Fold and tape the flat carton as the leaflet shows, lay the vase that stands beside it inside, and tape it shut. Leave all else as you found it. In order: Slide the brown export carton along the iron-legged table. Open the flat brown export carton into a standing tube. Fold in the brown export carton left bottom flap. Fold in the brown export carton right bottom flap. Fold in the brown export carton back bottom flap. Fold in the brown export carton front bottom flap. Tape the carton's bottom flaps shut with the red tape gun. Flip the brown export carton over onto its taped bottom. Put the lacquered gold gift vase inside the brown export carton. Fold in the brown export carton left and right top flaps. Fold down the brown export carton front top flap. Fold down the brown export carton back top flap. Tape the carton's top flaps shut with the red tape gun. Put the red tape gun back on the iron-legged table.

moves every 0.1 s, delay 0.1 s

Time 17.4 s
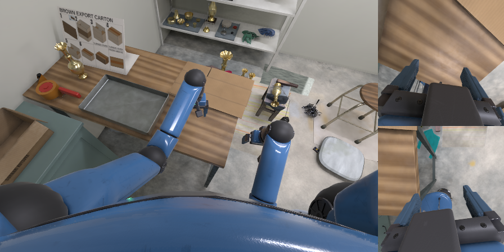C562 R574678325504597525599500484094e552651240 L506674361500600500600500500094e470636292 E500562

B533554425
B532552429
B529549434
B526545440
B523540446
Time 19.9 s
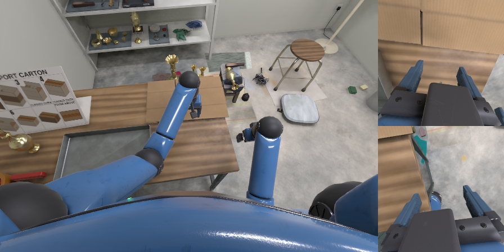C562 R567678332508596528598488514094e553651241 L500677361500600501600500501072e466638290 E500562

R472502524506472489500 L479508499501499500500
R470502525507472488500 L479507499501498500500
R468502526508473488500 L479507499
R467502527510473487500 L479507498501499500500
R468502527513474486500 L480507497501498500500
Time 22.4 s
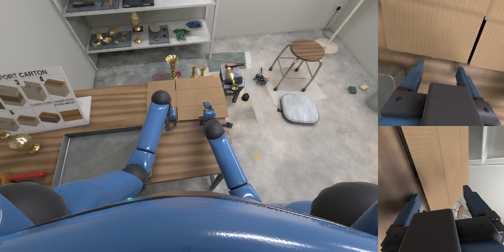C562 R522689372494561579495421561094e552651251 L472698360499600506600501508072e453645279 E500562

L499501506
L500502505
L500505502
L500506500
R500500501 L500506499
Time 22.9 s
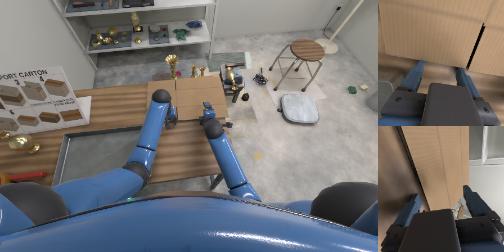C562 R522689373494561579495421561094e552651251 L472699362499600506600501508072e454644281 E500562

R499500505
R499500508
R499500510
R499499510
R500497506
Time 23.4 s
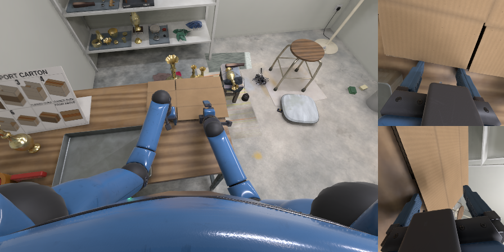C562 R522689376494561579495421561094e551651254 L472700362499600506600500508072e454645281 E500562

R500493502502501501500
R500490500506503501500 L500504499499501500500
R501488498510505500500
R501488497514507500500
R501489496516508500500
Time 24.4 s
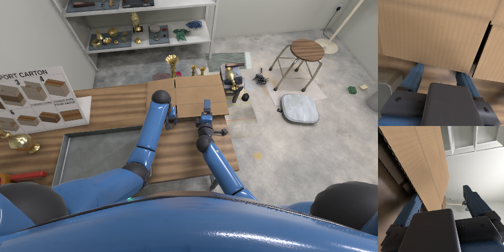C562 R522682374511527596502404527094e553651249 L472700362499600506600500508072e454645281 E500562

R498495514510501499500
R498492516508500499500
R497491515507500499460
R497494510505500500460
R498499503503500500460
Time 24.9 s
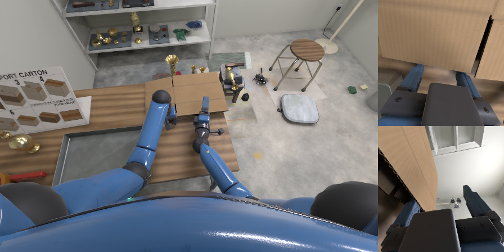C562 R521679379514508599501400508094e550651255 L472700362499600507600500507072e454644281 E500562

R498502500
R498502499502501500460
R499502499502501500460
R499502500502500500460
R498502500502500500460
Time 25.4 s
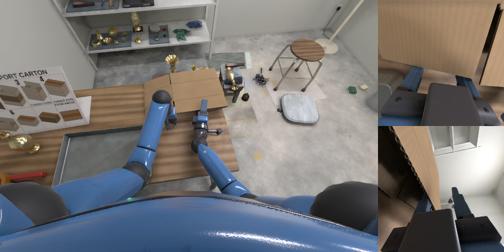C562 R520680380514505599501400504040e549651256 L472700362499600507600501507072e454644281 E500562

R498502499
R498502499502500499500
R499502500
R498502500502500500500
R498502499502500500500
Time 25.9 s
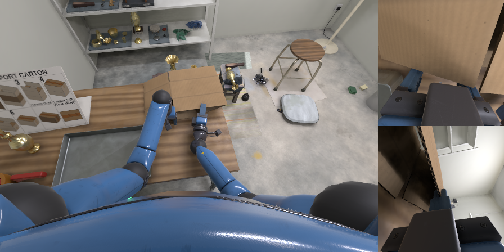C562 R519681379514502599500400502003e548650257 L472700362499600507600501507072e454644281 E500562

hold
R498500500501500500500
hold
hold
L500497494
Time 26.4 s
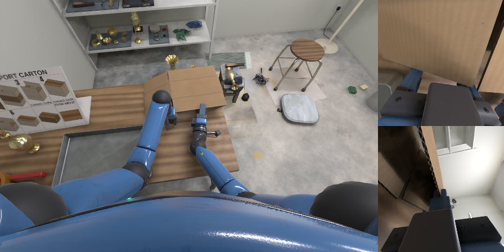C562 R518682379514500599500400500003e547650258 L471700362498600507600501507072e454644281 E500562

L501489489
L501483485
L501481481
L500481476
R501496500500500500500 L500481473
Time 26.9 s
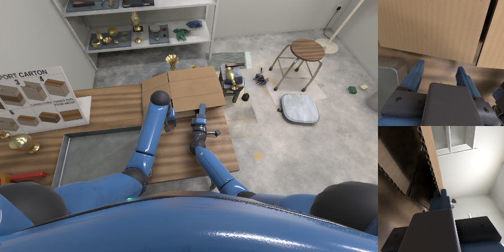C562 R518682379514500599500400500003e548650258 L472694356499600506600500507072e453646275 E500562

R501484503495501500500 L500482473
R501470507490501499500 L499483475499500500504
R500462509487500499500 L496481484502501500500
R500461508487500499500 L490478497506504500500
R500462508487500499500 L486474506509506501500
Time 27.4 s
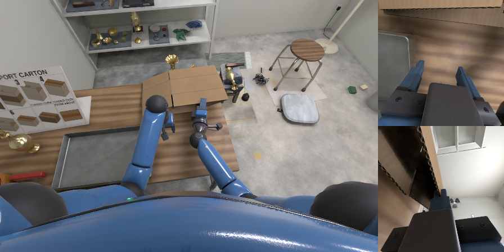C562 R518671382515514598498401515003e549651256 L471683343500600507600500506072e451649265 E500562

R500462509486501498500 L482470508511507501500
R499462510484502498500 L479466509513508502500
R499463509482502498500 L475462511515510504500
R500465509482501498500 L471459512515511506500
R502468508482502498500 L466456514516513510500
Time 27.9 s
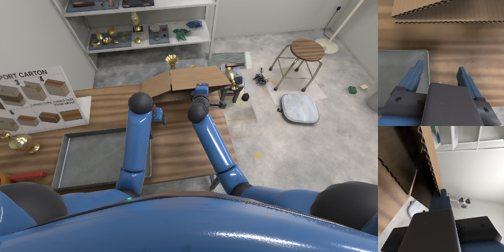C562 R518651387518543589494410544003e543648267 L460666348499595530600503491076e448650262 E500562

R503471508483502499500 L462455518516514513500
R503474509483502499500 L458458523514515516500
R504477509482503498500 L456463530512516519500
R503479510482503499500 L456470537509517520500
R504482511482502499500 L458478543505519521500
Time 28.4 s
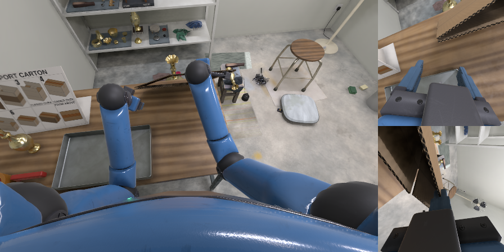C562 R520635391523570568493432573003e534638291 L439643359489582556589533469076e446649268 E500562

R505486511482502499500 L462485548501520520500
R504489512483502499500 L468490552498522517500
R504492514483502500500 L477495554496525513500
R504496516482502500500 L486499554495528509500
R504500519482502500500 L498500551495530503500
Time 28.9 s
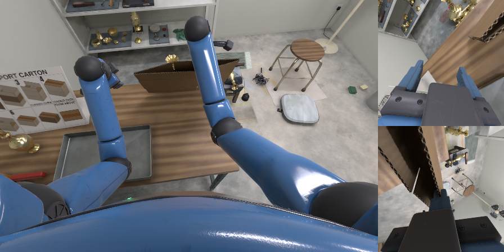C562 R522629398527588538495461592003e530619312 L420635386488577562554558439076e438641289 E500562

R502503519484501500500 L507501543495530498500
R501505516488500500500 L512500529497524495500
R501505513491500500500 L514499518499518494500
R501504511492500501500 L516498514500515493500
R501503509492500501500 L516497514500516492500
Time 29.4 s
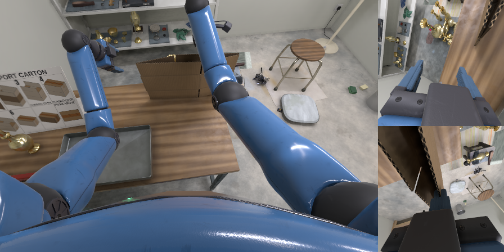C562 R524631407529595511497489599003e529597327 L423635406519581556519552417076e430627306 E500562

R501502505 L521497517502520488500
L524497520505523483500
R499501500 L522499520508520482500
L517500517509515483500
R499499499499500500500 L517502512508510487500
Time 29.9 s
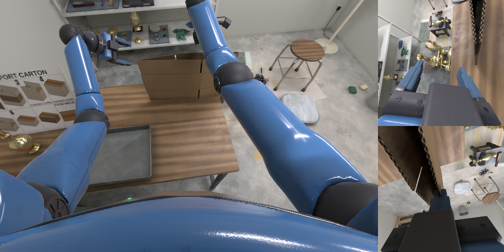C562 R524632410529596505497496600003e529586331 L433634416557568547502556417076e424616315 E500562

R500499499 L520505507506505491500
L526508503504502495500
L527509500
L517505499
L506502499500500499500
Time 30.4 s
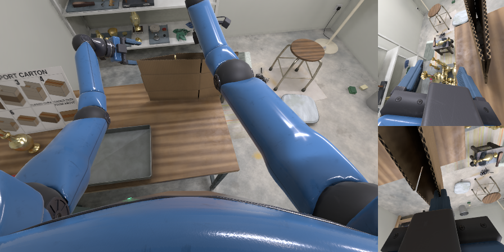C562 R524632410529596504497497600003e529584332 L445637420570554546502563423076e426616317 E500562

hold
hold
hold
hold
hold
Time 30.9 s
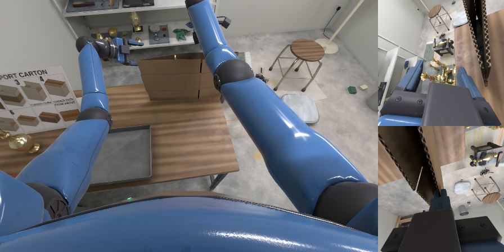C562 R524632410529596504497497600003e529584332 L447638420571553546503563423076e427616317 E500562

L500498499
hold
hold
L501500498
L504501488498501500500
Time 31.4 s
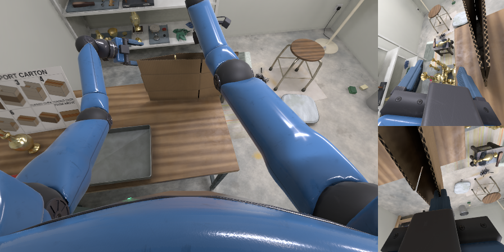C562 R524632410529596504497497600003e529584332 L446638420571554546503563423076e426616317 E500562

R499499499 L507502478496501499500
R498499498 L507503473494502498500
R496499496 L506503471492503497500
R494500494 L504504471489503496500
R492502493 L503505472486503494500
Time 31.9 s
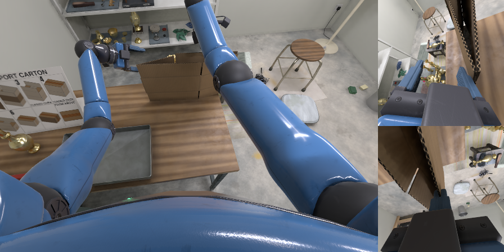C562 R523631410528596505495497600003e529585331 L449639409573556539502556417076e428623311 E500562

R489503493 L504505472485503494500
R487503492 L504504472485503494500
R485504491 L506502472485503493500
R483504490 L508501472485502492500
R481503490 L509500473484502492500
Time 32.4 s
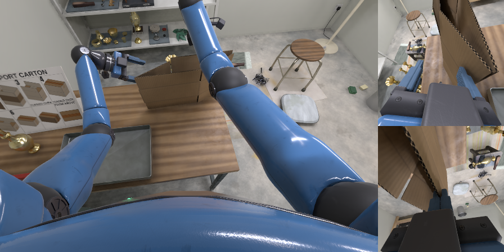C562 R517631407528596505494496600006e526589329 L450641394581555520502532405076e427626307 E500562

R479503491 L510498475484501492500
R479502492 L511498478484501492500
R481499494 L510498481485501493500
R488499496 L506497488491501495500
L502498495497500498500
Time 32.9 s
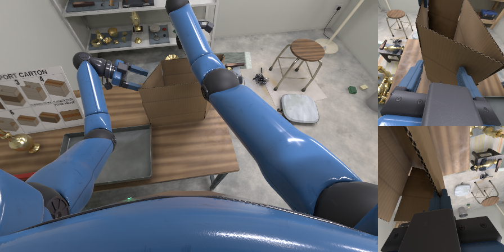C562 R507632403528596504494498600005e520588327 L455641380588547503502503400076e428629304 E500562

hold
hold
R491500499 L507495496500497500500
R482501498 L513491493500495499500
R482501497 L515489494500495499500
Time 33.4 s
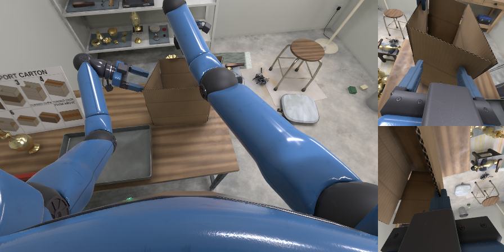C562 R504632402529596503495498600003e519586327 L456640379589546503504500400076e428630302 E500562

R488500497 L515489497
R494500499 L517491500
L518494502
R500501500 L519499503
L520504503500502499500
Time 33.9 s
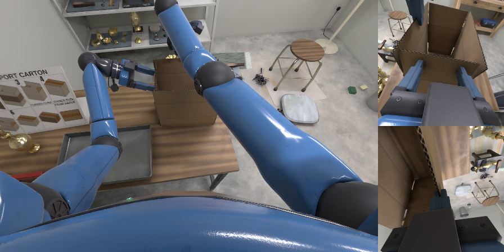C562 R499632402529596504496497600003e516582328 L465635378589545508508500400076e432633300 E500562

L518508503500503498500
L516511504500503497500
L516516503500504494500
L514520503500504492460
L511522503499503490460
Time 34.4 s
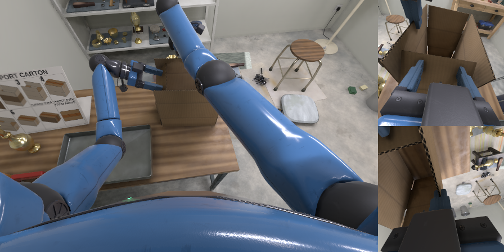C562 R501632402530595503498497600003e516581329 L472638380591541505505501400075e435633301 E500562

L508522503499502490460
L504518501499501492500
L500510499499500493500
L499505497499500495465
L499503495500500496500
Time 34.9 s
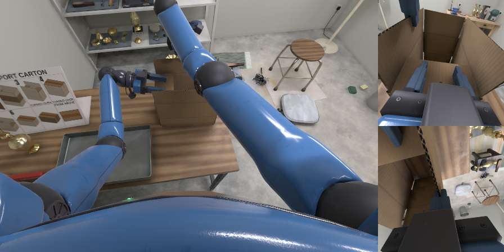C562 R499632402529595504496497600003e516582327 L475645379597524502502500400051e435634300 E500562

L499503495500500497500
L499503496500500497500
L499504497500500497500
L499505497500500498500
L499507497500500498500
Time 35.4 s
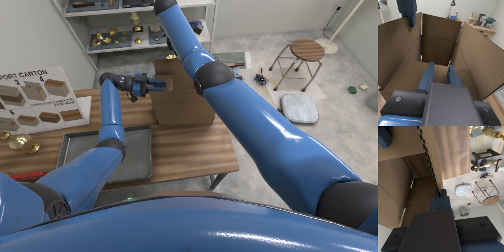C562 R499632402529596504496497600003e516582328 L475646377599517502502500400030e434635298 E500562

L499508498
L499506499
hold
hold
R499501500500501501540 L499503500
R499501500500501501540
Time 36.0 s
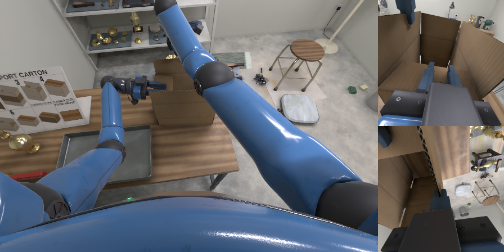C562 R499632402529596504496497600003e516582328 L475648376599515502502500400030e434635298 E500562

R499501500500501500540
R500500501500500500535
hold
hold
hold
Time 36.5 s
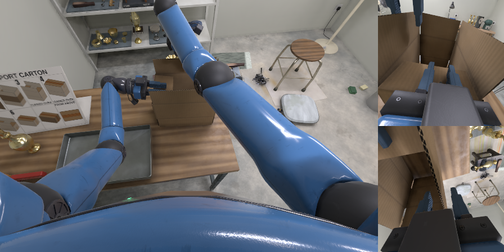C562 R499632402529596504496497600043e516582328 L475648376599515502502500400030e435635298 E500562

hold
hold
hold
R500495502503500500500
R500487503509500501500
R501481504513500501540
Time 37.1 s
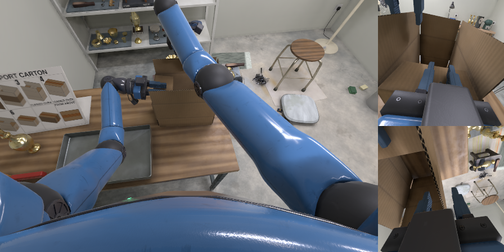C562 R499631402529595507496493600046e516584327 L475648376599515502502500400030e435635298 E500562

R505480507513500502540
R509480512512500504540
R516481517509500507540
R523481521507499509527
R531482522506496512500 L499503500
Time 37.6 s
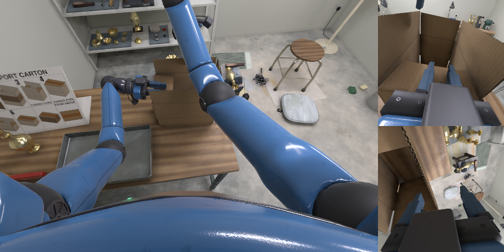C562 R504620409520594528498472596089e520596324 L475648376599515502502500400030e435635298 E500562

R537485520504492514500
R543488514502486516500
R545492507501481517500
R546498498501477518500
R543503491502475518500
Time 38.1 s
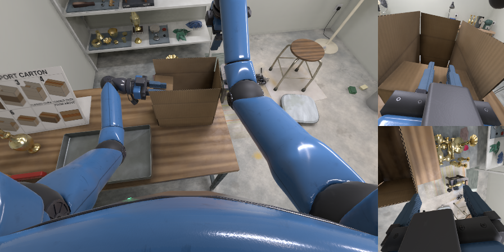C562 R526613416485593533484464592094e541600329 L475648376599515502502500400030e434636297 E500562

R537510487504477520500
R528516485504482523500
R516522485503488525500
R506524486502493527500
R499522487500498527500
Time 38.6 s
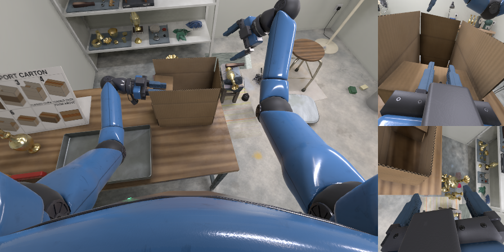C562 R542621408439574527473448581094e564611322 L475648376599515502502500400030e434635298 E500562

R497518488498500524500
R496514490498501521500
R497510491498502518500
R499505495499501510500
R499502499
